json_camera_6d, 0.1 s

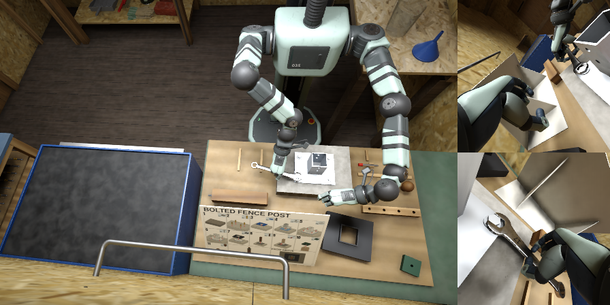R 207 84 1087, 6 39 92, -31 88 -36, 7, tips 14 25 91, 15 50 93, 5 38 53, -8 36 47. L 355 172 954, -25 39 88, 97 4 26, 19, tips 14 -17 91, 14 -62 92, 5 -36 62, -8 -34 55. Base. Camera 1136, -9 -38 -92
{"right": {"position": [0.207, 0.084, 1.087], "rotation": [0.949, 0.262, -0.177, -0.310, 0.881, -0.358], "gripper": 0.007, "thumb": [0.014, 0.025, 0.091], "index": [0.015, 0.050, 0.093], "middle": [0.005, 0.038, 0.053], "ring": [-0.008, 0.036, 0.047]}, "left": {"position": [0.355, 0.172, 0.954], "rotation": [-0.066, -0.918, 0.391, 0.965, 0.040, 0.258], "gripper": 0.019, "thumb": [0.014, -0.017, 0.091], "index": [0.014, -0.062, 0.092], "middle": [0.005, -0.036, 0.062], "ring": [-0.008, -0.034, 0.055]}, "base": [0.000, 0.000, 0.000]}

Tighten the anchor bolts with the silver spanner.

{"right": {"position": [0.208, 0.082, 1.087], "rotation": [0.941, 0.285, -0.184, -0.334, 0.874, -0.352], "gripper": 0.000, "thumb": [0.015, 0.032, 0.088], "index": [0.016, 0.042, 0.089], "middle": [0.005, 0.038, 0.052], "ring": [-0.008, 0.036, 0.046]}, "left": {"position": [0.355, 0.172, 0.954], "rotation": [-0.066, -0.918, 0.391, 0.965, 0.040, 0.258], "gripper": 0.019, "thumb": [0.014, -0.017, 0.091], "index": [0.015, -0.061, 0.092], "middle": [0.005, -0.037, 0.062], "ring": [-0.008, -0.034, 0.056]}, "base": [0.000, 0.000, 0.000]}
